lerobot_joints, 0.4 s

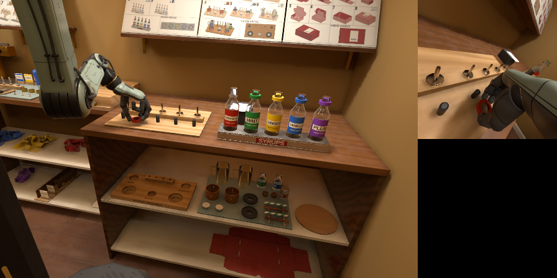R joints -55 1 99 -38 -92 76, 427 278 43, 3 -1 -100, 91 -42 3, 34, tips 19 27 149, 31 80 150, 8 81 150, -13 50 69. Torso joints 787. Base. Camera -76 -617 439, 66 60 -45, 69 -72 4
{"j1.pos": -54.9, "j2.pos": 0.7, "j3.pos": 99.5, "j4.pos": -38.0, "j5.pos": -91.6, "j6.pos": 75.7, "grip.pos": 30, "thumb_x.pos": 19.1, "thumb_y.pos": 27.1, "thumb_z.pos": 149.0, "index_x.pos": 31.3, "index_y.pos": 79.8, "index_z.pos": 150.0, "middle_x.pos": 8.4, "middle_y.pos": 81.4, "middle_z.pos": 150.2, "ring_x.pos": -13.5, "ring_y.pos": 50.3, "ring_z.pos": 69.3, "t1.pos": 787.2, "forward.pos": 0.0, "left.pos": 0.0, "turn_left.pos": 0.0}

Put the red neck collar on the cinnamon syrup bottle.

{"j1.pos": -43.6, "j2.pos": -2.1, "j3.pos": 110.6, "j4.pos": -34.4, "j5.pos": -89.9, "j6.pos": 59.4, "grip.pos": 16, "thumb_x.pos": 21.2, "thumb_y.pos": 39.1, "thumb_z.pos": 146.8, "index_x.pos": 30.6, "index_y.pos": 74.7, "index_z.pos": 148.9, "middle_x.pos": 8.0, "middle_y.pos": 75.5, "middle_z.pos": 148.2, "ring_x.pos": -13.5, "ring_y.pos": 50.7, "ring_z.pos": 68.3, "t1.pos": 787.2, "forward.pos": 0.2, "left.pos": 0.0, "turn_left.pos": 0.0}
